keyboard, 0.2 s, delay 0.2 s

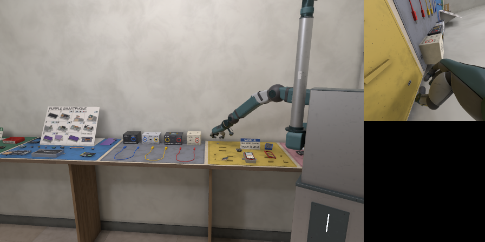R 258 513 1690, 16 82 56, -96 0 27, 9, tips 18 30 106, 18 64 108, 6 43 74. Base. Camera 1405, 0 22 98, 100 1 0

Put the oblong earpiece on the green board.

> a1 f15
